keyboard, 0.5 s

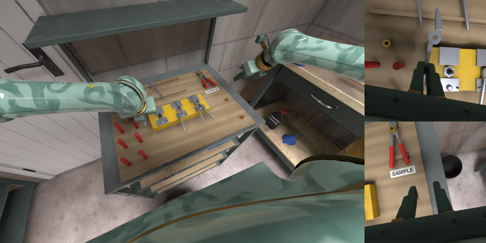R 267 356 483, -21 86 47, 91 0 41, 30. L -155 389 298, -12 89 45, 97 0 25, 7. Base. Camera 482, 0 83 56, 100 0 0

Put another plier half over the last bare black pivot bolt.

L> d60 f8 s37 x7
